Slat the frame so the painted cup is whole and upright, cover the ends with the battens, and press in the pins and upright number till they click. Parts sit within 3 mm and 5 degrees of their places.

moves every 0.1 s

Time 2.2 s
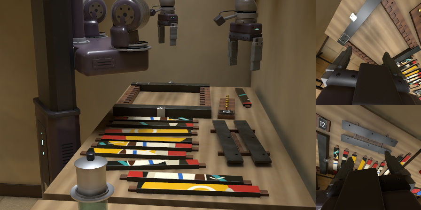C515 R566555557501600500548499412094e517449569 L510557709499600500548500412094e468450684

R499499500 L499499500
R499497500 L499497500
R499491500e500491500 L499491500e500492500
R498482500e500483500 L498483500e500483500
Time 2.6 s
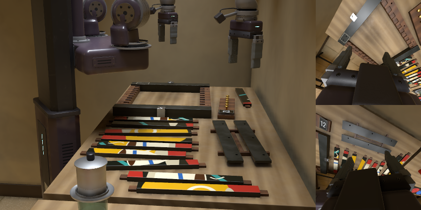C515 R566552557501600500548499412094e517448569 L510554709499600500548500412094e468449683

R498476500e499479500 L498477500e499478500
R498474500e498478501 L498474500e498478499
R499476500e499479501 L499476500e499479499
R499479500e500480500 L499479500e501480500
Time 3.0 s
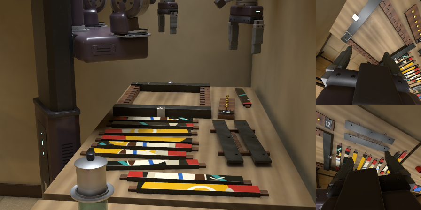C515 R566542557501600500548499412094e516438570 L509543709499600500548500412094e467439683

R499480500e500480500 L499480500e501480501
R499479500e500480500 L499480500e500480500
R499480500e501480500 L498481500e500481500
R498485500e503482499 L498485500e502483502
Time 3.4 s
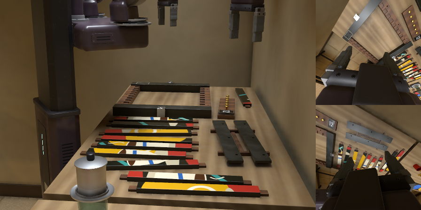C515 R566533557501600500548499412094e516430570 L509535709499600500548500412094e467430683

R498491500e504488499 L499491500e503488502
L499498500
hold
R499499500
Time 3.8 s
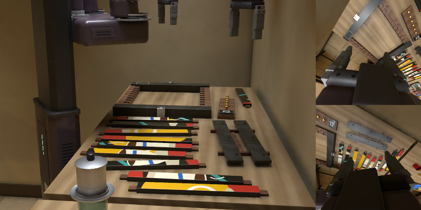C515 R566533557501600500548500412094e517427569 L510534709499600500548500412094e468428684

hold
hold
R497502496500501500500
R494506490500502500495
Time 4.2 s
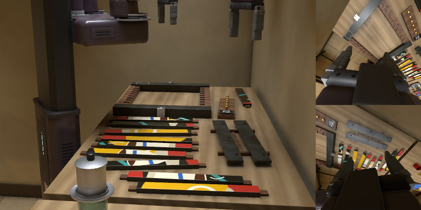C515 R565534556501600500547500412091e517427569 L509534709499600500548500412094e468427684

R490513481500503500500
R486519472500505500495
R482526464500507499500
R479531458500508499494
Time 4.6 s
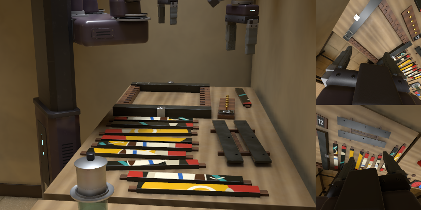C515 R559544542501600501539500408078e519430562 L510534709499600499548500412094e468427684

R477533454499509500500
R477533453499509500495
R478533454499509500500
R477533454499509500495
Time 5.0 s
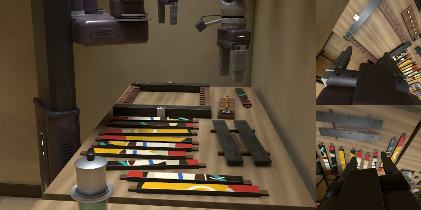C515 R549559522501600501526501403068e522440546 L510534709499600500548500412094e468428684

R477534453499509500500
R477534453499509500495
R477533453498509500500
R477533453498509500495
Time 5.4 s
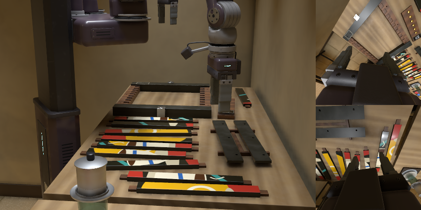C515 R539574501501600500513500401058e519453529 L510534709499600500548500412094e468428684

R478533453499509500500
R477534453499509500495
R478533455498509499500
R480532457498508499497
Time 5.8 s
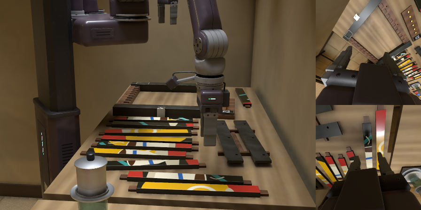C515 R530589481501600500499500400050e513470515 L509534709499600500548500412094e468428684

R483530464499507500500
R487526473499505500500
R492520483499503500500
R496514492498502500500
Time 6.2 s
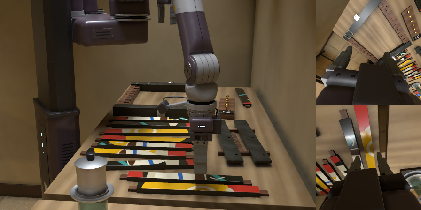C515 R525600471501600500493500400050e508485508 L509534709499600500548500412094e468428684

R498506498
R499501500499500500500
hold
hold
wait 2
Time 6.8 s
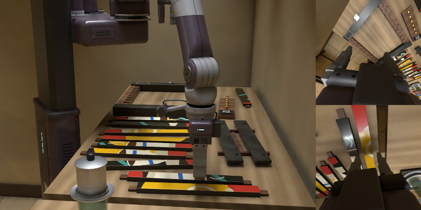C515 R525602470501600499492499400050e508487508 L509534709499600500548500412094e468428684

hold
R499498501
hold
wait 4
R499507501500500500492
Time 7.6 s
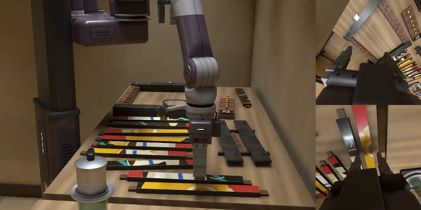C515 R525601470501600499492499400050e508487508 L509534709499600500548500412094e468428684

R498515502
R498520501
R499521501
R499518501
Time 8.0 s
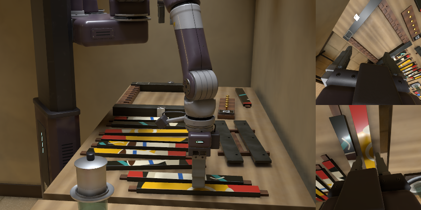C515 R524610471501600499492500400042e508495507 L509534709499600500548500412094e468428684

R499514501
R499508501
R499502500
R499500501
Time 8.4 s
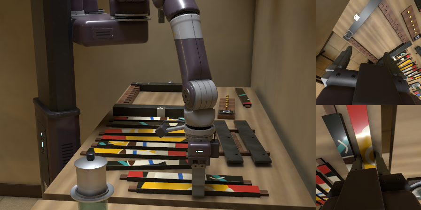C515 R524614471501600499492499400042e508499508 L509534709499600500548500412094e468428684

hold
hold
R499499500500500500460
R499499500500500500460
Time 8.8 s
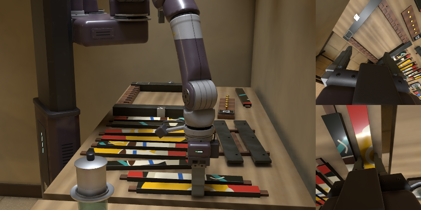C515 R524614471501600499493499400034e508499508 L509534709499600500548500412094e468428684

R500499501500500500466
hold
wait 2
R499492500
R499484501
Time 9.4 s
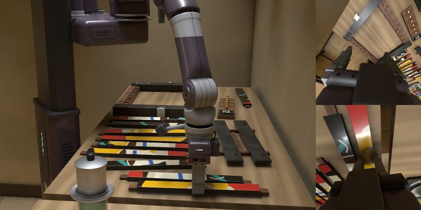C515 R524612471501600499492499400034e508498508 L509534709499600500548500412094e468428684

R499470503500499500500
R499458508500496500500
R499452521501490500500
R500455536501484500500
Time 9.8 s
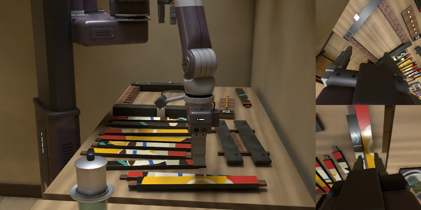C515 R524595477501600499503499400026e509480510 L509534709499600500548500412094e468428684

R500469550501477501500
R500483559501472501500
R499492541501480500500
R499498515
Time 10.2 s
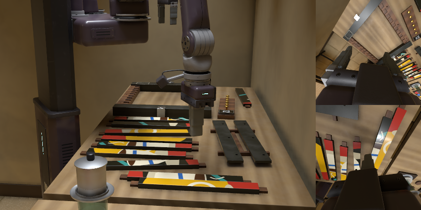C515 R525588496501600499533498406000e512466518 L510534710499600500548500412094e468428684

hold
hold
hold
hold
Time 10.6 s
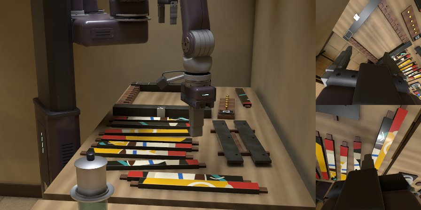C515 R525588495501600500533499406000e512466518 L509534709499600500548500412094e468427684

hold
hold
hold
R499503495500503500510
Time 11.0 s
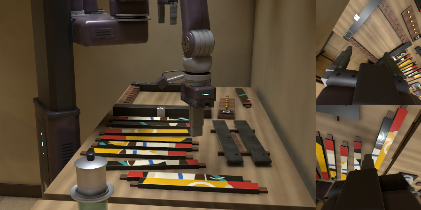C515 R525589495501600500533499405000e512466518 L509534709499600500548500412094e468428684

R499507488500508500527
R499513478500515500500
R500519469500520500517
R499521468500521500500
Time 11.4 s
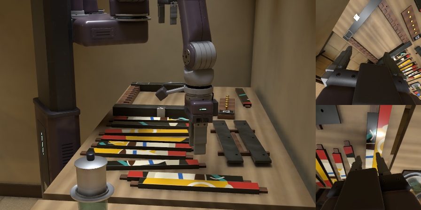C515 R525596484501600500509500400044e511474513 L509534709499600500548500412094e468428684

R499518471499520500506
R499512479499514500500
R499507488499509500500
R500502495
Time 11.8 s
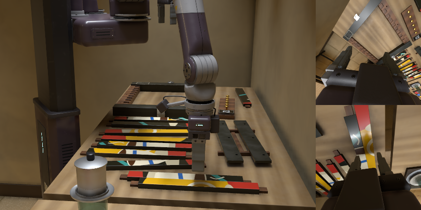C515 R525601476500600500490500401050e509484510 L509534709499600500548500412094e468428684

R500500499
hold
R499499500
hold
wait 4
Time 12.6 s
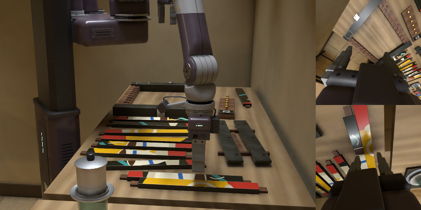C515 R525601476501600500490500401050e509484509 L509534709499600500548500412094e468428684

R494499502
R488500504
R478501507
R468502511500500500497
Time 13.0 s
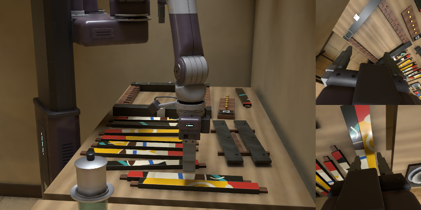C515 R518602478501600499490499401049e506483509 L510534709499600500548500412094e468428684

R458502513
R451503516500501500500
R451503516
R454503515
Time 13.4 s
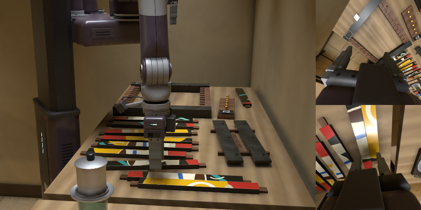C515 R497603485501600499489499401047e494480507 L509534709499600500548500412094e468428684

R462503513
R471502510
R480501507
R488500504
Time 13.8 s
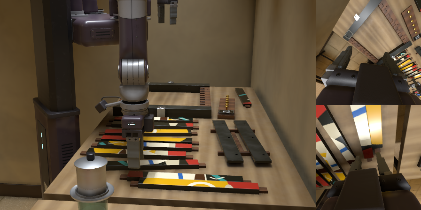C515 R486605488501600499489499401047e484480506 L509534709499600500548500412094e468428684

R494500503
R498499502
hold
hold
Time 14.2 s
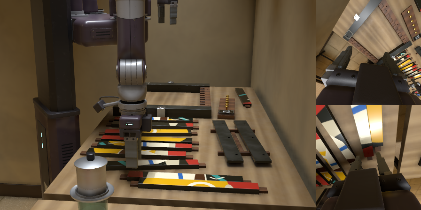C515 R485605489501600499489499401047e483480506 L509534709499600500548500412094e468428684

hold
hold
hold
R500506501499500500495
R500512501
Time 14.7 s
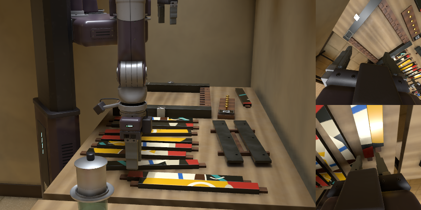C515 R485607489500600499489499401042e483481506 L509534709499600500548500412094e468427684

R499514500
R499514500
R500511500
R500507501
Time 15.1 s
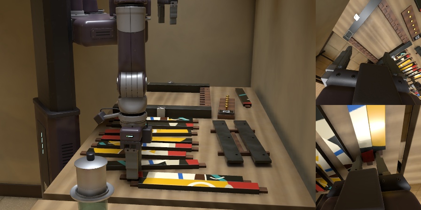C515 R485612489500600499489499401042e484487505 L509534709499600500548500412094e468428684

R499503501
R499501501
hold
hold
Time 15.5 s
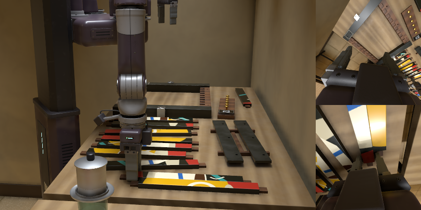C515 R485613489500600498489499401042e483488505 L509534709499600500548500412094e468428684

R500499501500500500460
R500499501500500500460
R500499501500500500490
R499499501500500500490
R499499501500500500490
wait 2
